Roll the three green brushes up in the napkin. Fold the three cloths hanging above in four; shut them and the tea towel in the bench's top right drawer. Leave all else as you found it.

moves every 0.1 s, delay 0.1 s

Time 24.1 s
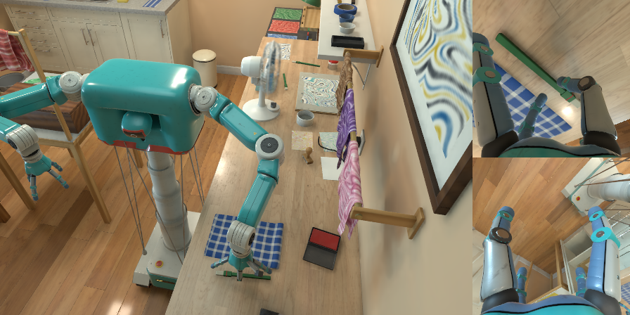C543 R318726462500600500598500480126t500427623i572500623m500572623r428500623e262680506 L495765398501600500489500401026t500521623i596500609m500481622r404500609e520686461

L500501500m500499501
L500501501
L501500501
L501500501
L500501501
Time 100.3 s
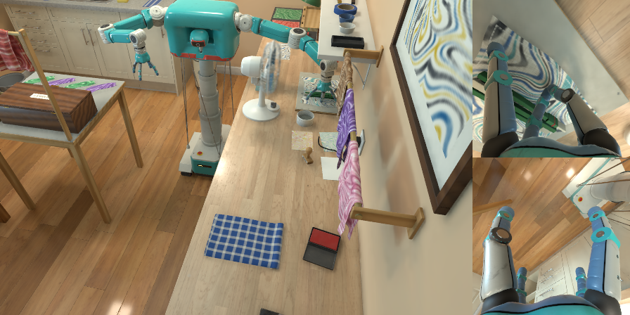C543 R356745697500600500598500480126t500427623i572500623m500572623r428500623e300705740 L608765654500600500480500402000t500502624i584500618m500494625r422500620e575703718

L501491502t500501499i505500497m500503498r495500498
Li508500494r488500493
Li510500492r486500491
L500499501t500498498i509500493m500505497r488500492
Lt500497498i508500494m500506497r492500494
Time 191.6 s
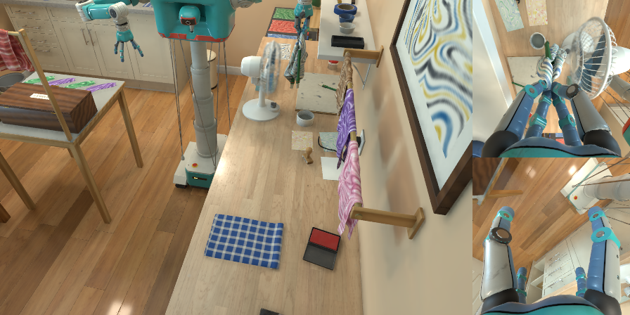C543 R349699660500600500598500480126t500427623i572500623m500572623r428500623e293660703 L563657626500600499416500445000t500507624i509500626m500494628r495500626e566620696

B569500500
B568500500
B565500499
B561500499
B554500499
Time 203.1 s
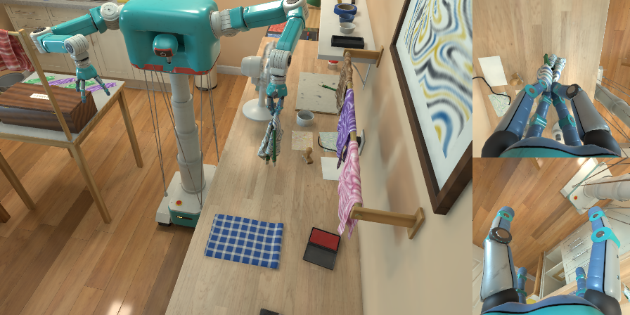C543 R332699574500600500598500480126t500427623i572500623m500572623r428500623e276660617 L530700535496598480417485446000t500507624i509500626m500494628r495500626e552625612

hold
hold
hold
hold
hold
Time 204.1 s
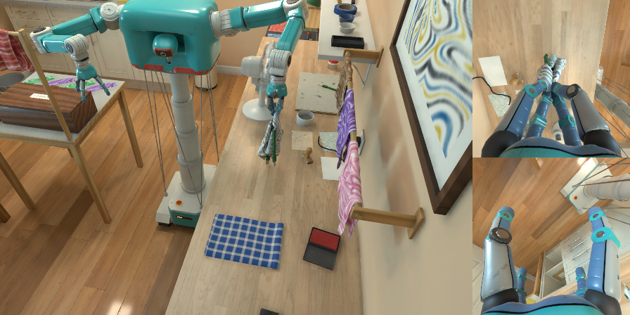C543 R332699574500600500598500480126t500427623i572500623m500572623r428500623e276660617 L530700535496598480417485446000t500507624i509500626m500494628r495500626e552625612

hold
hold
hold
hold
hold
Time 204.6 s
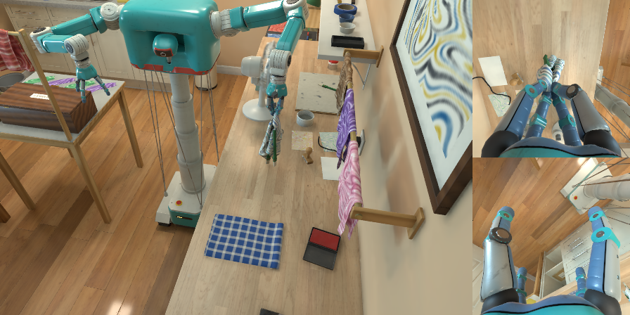C543 R332699574500600500598500480126t500427623i572500623m500572623r428500623e276660617 L530700535496598480417485446000t500507624i509500626m500494628r495500626e552625612

hold
hold
hold
hold
hold
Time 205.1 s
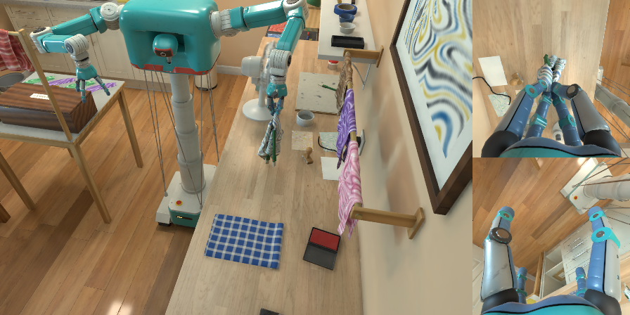C543 R332699574500600500598500480126t500427623i572500623m500572623r428500623e276660617 L530700535496598480417485446000t500507624i509500626m500494628r495500626e552625612

hold
hold
hold
hold
hold
L501499500
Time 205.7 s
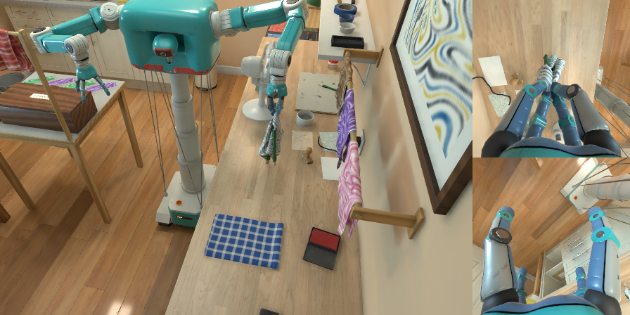C543 R332699574500600500598500480126t500427623i572500623m500572623r428500623e276660617 L530700535496598480417485446000t500507624i509500626m500494628r495500626e552625612

L501499500499500500500
L502499500
L503499500499499500500
L504500500499499499500
L504500500499499499500
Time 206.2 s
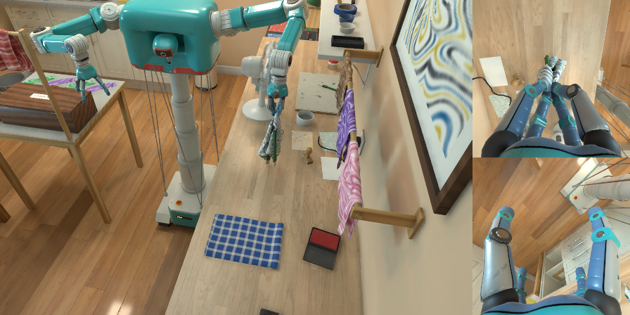C543 R332699574500600500598500480126t500427623i572500623m500572623r428500623e276660617 L531700535496598479418485446000t500507624i509500626m500494628r495500626e552625612

L504501500499498500500
L505501499498498500500
L505502499498499500500
L505502499498499500500
L505503498498498500500e504504501
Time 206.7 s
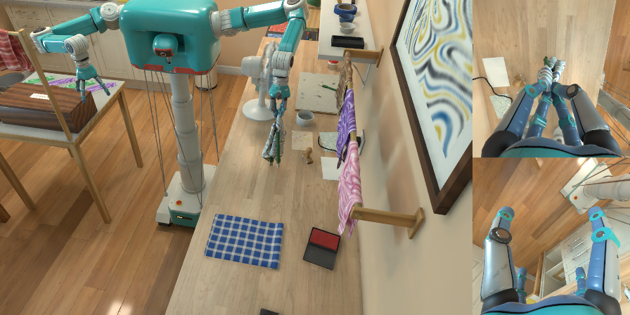C543 R332699574500600500598500480126t500427623i572500623m500572623r428500623e276660617 L533702534497597476419484444000t500507624i509500626m500494628r495500626e552626613

L504503498498498500500e504507500
L502503496498499501500e504507500
L501506496498499501500e503507498
L500507496498499501500e502507497
L499506495498499501500e501506496
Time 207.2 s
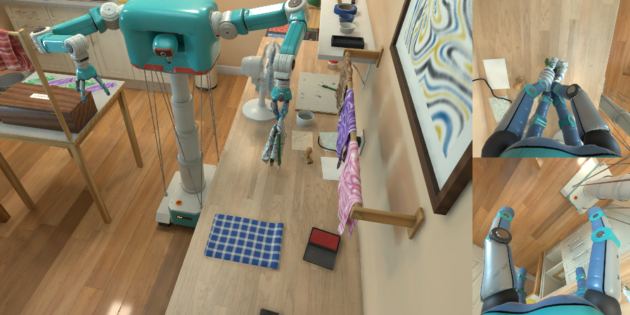C543 R332699574500600500598500480126t500427623i572500623m500572623r428500623e276660618 L534704532497596473420481443000t500507624i509500626m500494628r495500626e553628613

L499506496498499501500e501506497
L497505496498500501500e501505497
L496505496e500504495
L495504495498501501500e500505495
L494504495e500504496
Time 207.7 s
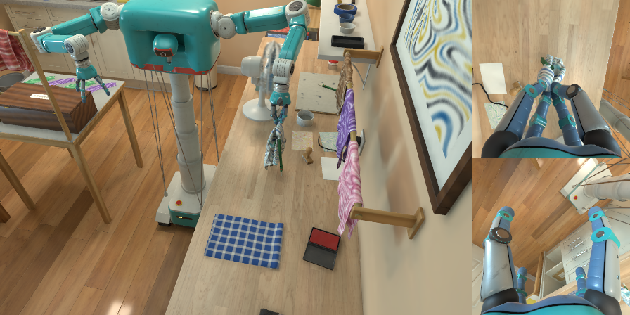C543 R332699574500600500598500480126t500427623i572500623m500572623r428500623e276660617 L532708529495595470421478443000t500507624i509500626m500494628r495500626e554631611

L494504495499501500500e499502494
L493502494498501500500e498501492
L493502495499501501500e499501495
L493502496499501501500e499501495
L494502496499502500500e498501493
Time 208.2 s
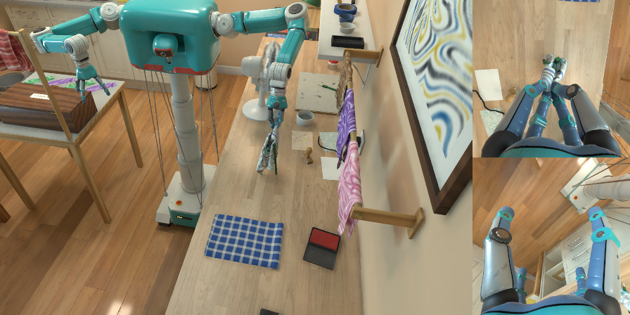C543 R332699574500600500598500480126t500427623i572500623m500572623r428500623e276660617 L529710526494595468420476445000t500507624i509500626m500494628r495500626e553633608

L494501497e498500494
L495500497499501500500e498499495
L495499498499501500500
L496499498
L497499499499501499500
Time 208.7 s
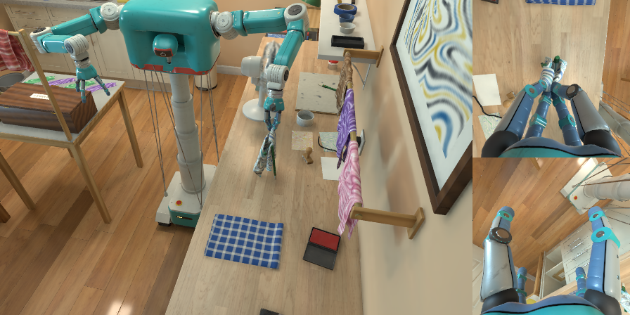C543 R332699574500600500598500480126t500427623i572500623m500572623r428500623e276660617 L526711524493594467418476448000t500507624i509500626m500494628r495500626e553632605

L498499499
L498499499e499498498
Le499496499
hold
hold
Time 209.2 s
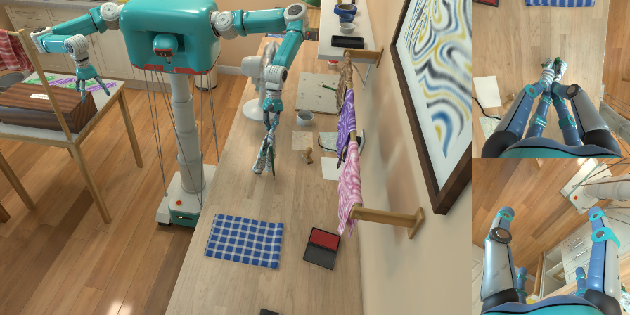C543 R332699574500600500598500480126t500427623i572500623m500572623r428500623e276660617 L525711523494594466418476449000t500507624i509500626m500494628r495500626e552632604

hold
hold
hold
hold
hold
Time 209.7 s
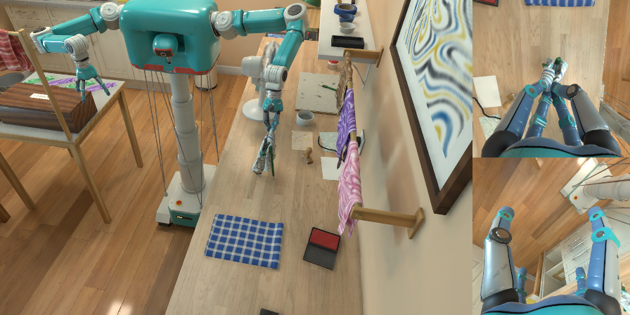C543 R332699574500600500598500480126t500427623i572500623m500572623r428500623e276660617 L525711523494594466418476449000t500507624i509500626m500494628r495500626e552632604

hold
hold
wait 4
L499499499
L497501492499501500500
L495504484498501501500
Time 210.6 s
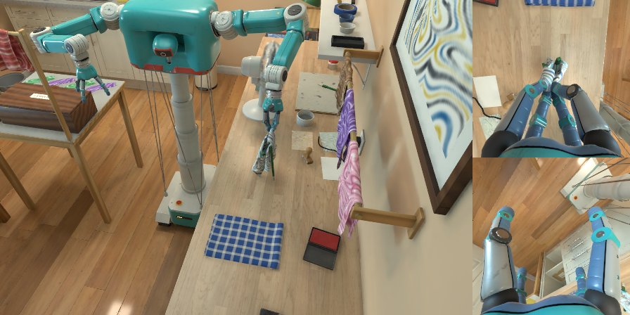C543 R332699574500600500598500480126t500427623i572500623m500572623r428500623e276660617 L525711523494594466418476449000t500507624i509500626m500494628r495500626e552632603

L494506480498500501500
L494506480498500501500
L494505480497500500500
L494505480497500500500
L494506480
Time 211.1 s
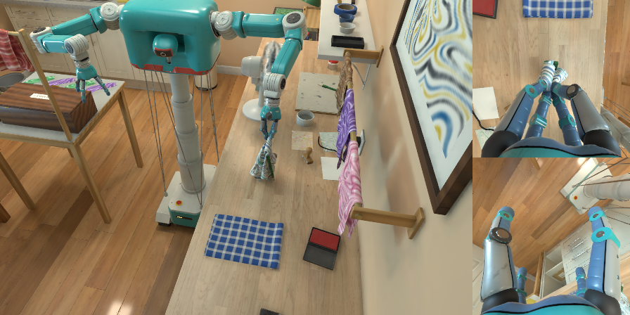C543 R332699574500600500598500480126t500427623i572500623m500572623r428500623e276660617 L522715513492593463417473450000t500507624i509500626m500494628r495500626e550638596

L494506481498500501500
L494507482497500501500
L495509484497500500500
L495511486497500500500
L495512487496500501500
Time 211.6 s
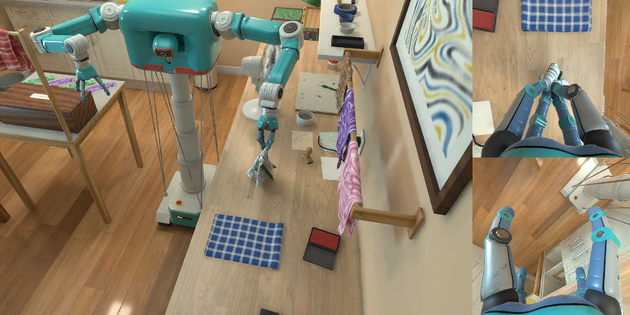C543 R332699574500600500598500480126t500427623i572500623m500572623r428500623e276660618 L518719502491591459418470451000t500507624i509500626m500494628r495500626e546645588

L496514489496500501500
L496515490497500500500
L496515491497500500500
L496516491496500501500
L496516492496500501500
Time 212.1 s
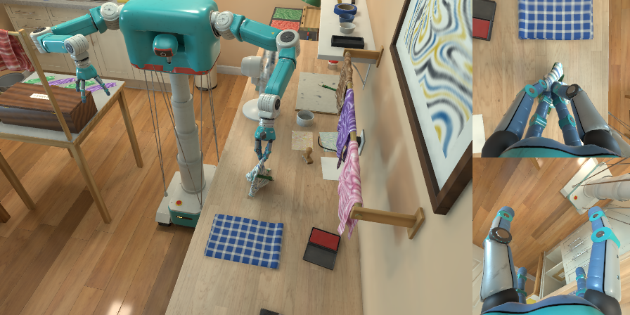C543 R332699574500600500598500480126t500427623i572500623m500572623r428500623e276660617 L516727496490588454418467453000t500507624i509500626m500494628r495500626e543651583

L496516492497500501500
L496516492497500501500
L497516493496500500500
L497516495
L497515497498499501500
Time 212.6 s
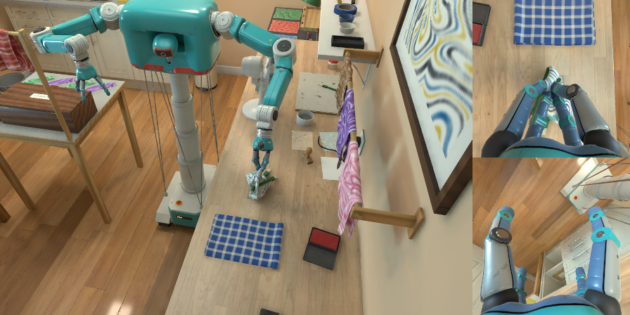C543 R332699574500600500598500480126t500427623i572500623m500572623r428500623e276660617 L514737491489585449418463456000t500507624i509500626m500494628r495500626e540658580

L498515498498499501500
L499516498497500500500
L499517499
L498516500498500500500
L499516499498500501500
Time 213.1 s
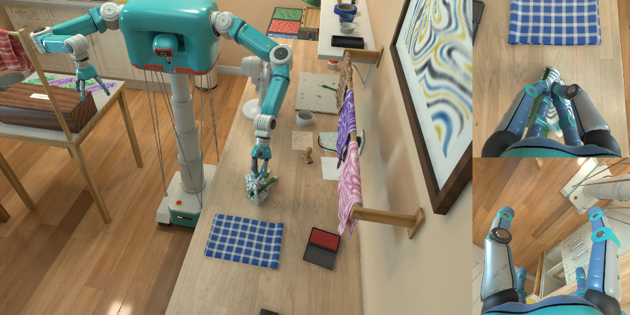C543 R332699574500600500598500480126t500427623i572500623m500572623r428500623e276660617 L512746489489583446419461457000t500507624i509500626m500494628r495500626e537665578

L499516499498500501500
L499516499498500500500
L498516500498500500500
L498516500498500500500
L499514499498500500500
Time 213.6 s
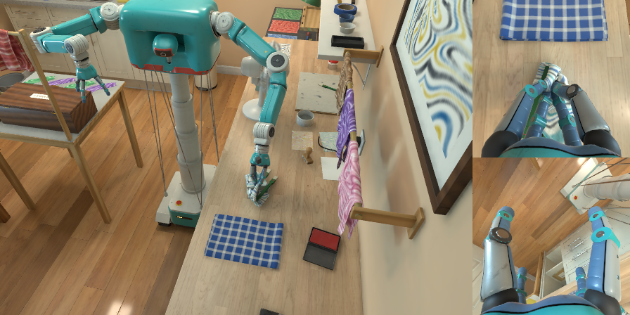C543 R332699574500600500598500480126t500427623i572500623m500572623r428500623e276660617 L511756488488581443419459458000t500507624i509500626m500494628r495500626e534672577

L499508500
L500502501499500500500
hold
hold
hold
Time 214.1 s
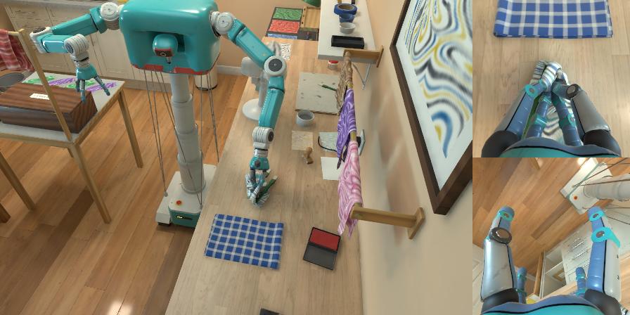C543 R332699574500600500598500480126t500427623i572500623m500572623r428500623e276660617 L511760488488580441419458459000t500507624i509500626m500494628r495500626e532675577

hold
hold
hold
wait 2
L500499500
hold
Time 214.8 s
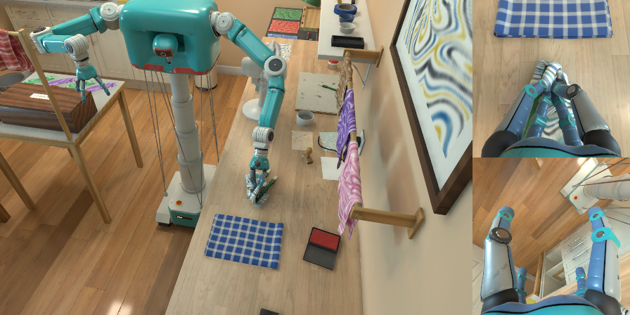C543 R332699574500600500598500480126t500427623i572500623m500572623r428500623e276660617 L511760488488580441419458459000t500507624i509500626m500494628r495500626e532675577

hold
hold
hold
hold
hold
hold
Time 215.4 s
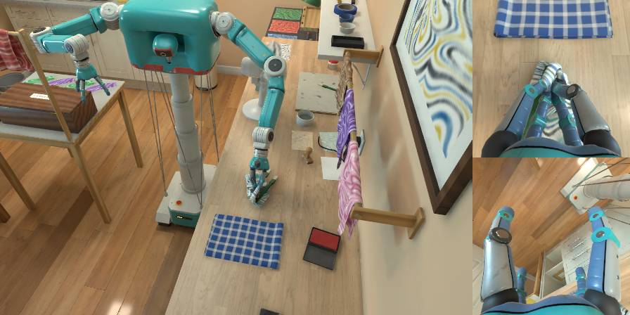C543 R332699574500600500598500480126t500427623i572500623m500572623r428500623e276660617 L511760488488580441419458459000t500507624i509500626m500494628r495500626e532675577

hold
hold
hold
hold
hold
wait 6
